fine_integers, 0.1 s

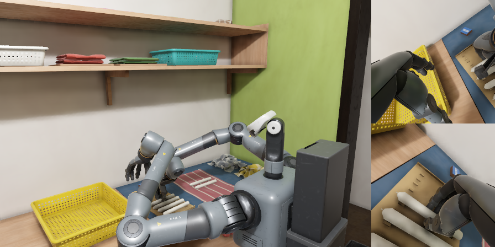R 605 83 22, 1 -1 -100, 100 -2 1, 14, tips 16 30 124, 25 60 125, 6 61 124, -14 59 121. L 513 248 201, 0 0 -100, -100 0 0, 96, tips 17 13 122, 29 -106 123, 6 -107 125, -18 -107 121. Base. Camera -389 834 663, 72 -67 -20, -69 -73 -2
60550,8350,2164,22356,21937,13,1364,1632,2989,12370,2463,5956,12482,560,6051,12423,-1364,5909,12138,51324,24768,20065,-22212,22210,8,9600,1694,1270,12194,2906,-10599,12348,560,-10691,12459,-1799,-10702,12099,0,0,0

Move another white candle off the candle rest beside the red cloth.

60518,8302,2002,22377,21915,5,0,1741,4272,12026,2417,5369,12303,560,5821,12318,-1364,5743,12060,51324,24746,20083,-22211,22209,10,9600,1694,1270,12194,2906,-10599,12348,560,-10691,12459,-1799,-10702,12099,-2,0,-1
